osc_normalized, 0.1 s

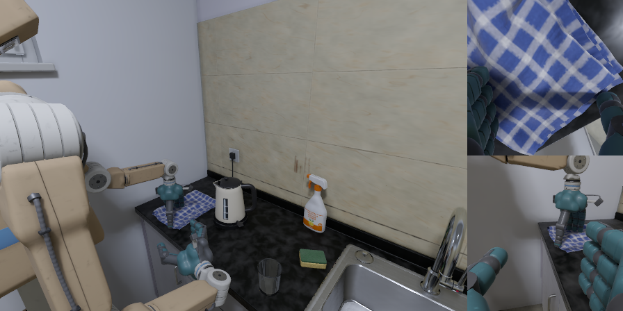R 381 -66 926, 31 95 -4, 95 -31 -1, 109, tips 0 -69 181, 43 66 184, 14 66 184, -14 66 184, -43 66 184. L 577 226 829, -1 5 -100, -74 -67 -3, 152, tips 0 90 181, 43 -88 184, 14 -88 184, -14 -88 184, -43 -88 184. Camera -59 -652 1515, 76 55 -34, 58 -81 -3

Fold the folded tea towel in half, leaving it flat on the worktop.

[0.000, 0.000, 0.000, 0.000, 0.000, 0.000, -0.41, 0.000, 0.000, 0.000, 0.000, 0.000, 0.000, 0.000, 0.000, 0.000, 0.000, 0.000, 0.000, 0.000, 0.000, 0.000, -0.001, 0.000, 0.038, -0.003, 0.003, 0.005, -0.93, 0.000, 0.000, 0.000, 0.000, 0.000, 0.000, 0.000, 0.007, -0.001, 0.000, 0.007, -0.001, 0.000, 0.007, -0.001]
